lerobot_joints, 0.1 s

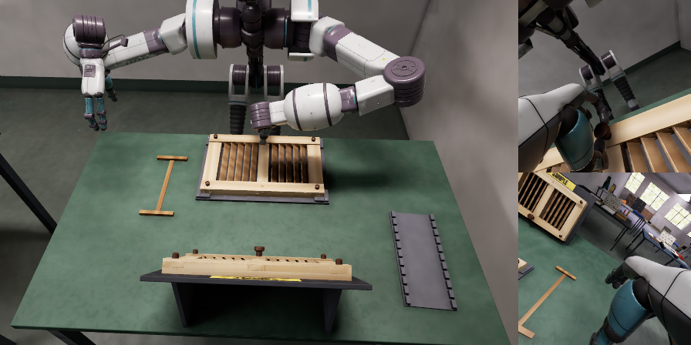R joints 32 69 37 134 77 -101 30, 501 -459 279, 0 0 -100, 100 0 0, 119, tips 21 -14 152, 30 130 154, 6 130 155. L joints 131 37 -112 131 126 -68 -91, 368 52 52, -4 0 -100, 98 18 -4, 10, tips 15 -37 133, 36 -78 135, 9 -56 86. Torso joints 377. Base. Camera 1401 79 1055, -64 -3 -76, -4 100 0
{"right_j1.pos": 32.1, "right_j2.pos": 69.4, "right_j3.pos": 37.0, "right_j4.pos": 133.6, "right_j5.pos": 77.0, "right_j6.pos": -100.5, "right_j7.pos": 29.9, "right_grip.pos": 100, "right_thumb_x.pos": 21.3, "right_thumb_y.pos": -13.5, "right_thumb_z.pos": 151.9, "right_index_x.pos": 29.9, "right_index_y.pos": 129.6, "right_index_z.pos": 153.6, "right_middle_x.pos": 5.8, "right_middle_y.pos": 130.3, "right_middle_z.pos": 154.5, "left_j1.pos": 130.7, "left_j2.pos": 37.2, "left_j3.pos": -112.4, "left_j4.pos": 130.8, "left_j5.pos": 126.5, "left_j6.pos": -68.3, "left_j7.pos": -91.1, "left_grip.pos": 8, "left_thumb_x.pos": 15.1, "left_thumb_y.pos": -36.7, "left_thumb_z.pos": 133.3, "left_index_x.pos": 36.0, "left_index_y.pos": -77.6, "left_index_z.pos": 135.5, "left_middle_x.pos": 8.8, "left_middle_y.pos": -55.5, "left_middle_z.pos": 86.4, "t1.pos": 377.2, "forward.pos": 0.0, "left.pos": 0.0, "turn_left.pos": 0.0}

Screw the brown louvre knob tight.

{"right_j1.pos": 32.1, "right_j2.pos": 69.4, "right_j3.pos": 37.0, "right_j4.pos": 133.5, "right_j5.pos": 77.0, "right_j6.pos": -100.5, "right_j7.pos": 29.8, "right_grip.pos": 100, "right_thumb_x.pos": 21.3, "right_thumb_y.pos": -13.4, "right_thumb_z.pos": 152.0, "right_index_x.pos": 30.0, "right_index_y.pos": 129.5, "right_index_z.pos": 153.6, "right_middle_x.pos": 5.7, "right_middle_y.pos": 130.2, "right_middle_z.pos": 154.5, "left_j1.pos": 130.7, "left_j2.pos": 37.1, "left_j3.pos": -112.4, "left_j4.pos": 130.7, "left_j5.pos": 126.4, "left_j6.pos": -68.3, "left_j7.pos": -91.1, "left_grip.pos": 0, "left_thumb_x.pos": 13.1, "left_thumb_y.pos": -47.7, "left_thumb_z.pos": 131.3, "left_index_x.pos": 36.9, "left_index_y.pos": -68.1, "left_index_z.pos": 132.5, "left_middle_x.pos": 8.8, "left_middle_y.pos": -55.6, "left_middle_z.pos": 86.6, "t1.pos": 377.2, "forward.pos": -0.1, "left.pos": 0.0, "turn_left.pos": 0.0}
